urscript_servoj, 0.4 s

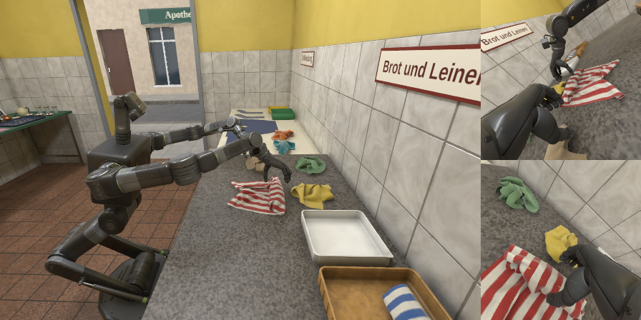R joints 113 11 -96 51 -104 66 -135, 737 -67 83, 3 1 -100, 100 0 3, 74, tips 15 2 124, 21 91 125, 4 92 126, -13 92 121, -27 93 108. L joints 92 48 -64 82 113 -55 -35, 628 168 104, 20 -36 -91, -45 79 -41, 50, tips 15 -14 125, 21 -79 125, 4 -79 125, -13 -80 122, -28 -81 109. Torso joints 169. Base. Camera 564 -1005 604, 1 91 -41, 100 -3 -3
servoj([1.9757, 0.1853, -1.6776, 0.8898, -1.8170, 1.1433, -2.3580]) # right
rq_move(58) # right
set_thumb([0.015, 0.002, 0.124]) # right
set_index([0.021, 0.091, 0.125]) # right
set_middle([0.004, 0.092, 0.126]) # right
set_ring([-0.013, 0.092, 0.121]) # right
set_little([-0.027, 0.093, 0.108]) # right
servoj([1.6050, 0.8463, -1.1246, 1.4274, 1.9740, -0.9541, -0.6137]) # left
rq_move(122) # left
set_thumb([0.015, -0.014, 0.125]) # left
set_index([0.021, -0.079, 0.125]) # left
set_middle([0.004, -0.079, 0.125]) # left
set_ring([-0.013, -0.080, 0.122]) # left
set_little([-0.028, -0.081, 0.109]) # left
set_torso([0.169])
set_base([0.000, 0.000, 0.0000])

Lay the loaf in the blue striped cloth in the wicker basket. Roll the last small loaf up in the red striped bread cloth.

servoj([2.0159, 0.3215, -1.6724, 1.1104, -1.8157, 1.1726, -2.3208]) # right
rq_move(95) # right
set_thumb([0.015, 0.008, 0.124]) # right
set_index([0.021, 0.085, 0.125]) # right
set_middle([0.004, 0.081, 0.126]) # right
set_ring([-0.013, 0.087, 0.121]) # right
set_little([-0.027, 0.089, 0.109]) # right
servoj([1.6581, 0.8805, -1.1972, 1.5582, 1.8368, -0.9168, -0.3702]) # left
rq_move(111) # left
set_thumb([0.015, -0.012, 0.125]) # left
set_index([0.021, -0.081, 0.125]) # left
set_middle([0.004, -0.081, 0.125]) # left
set_ring([-0.013, -0.082, 0.122]) # left
set_little([-0.028, -0.083, 0.109]) # left
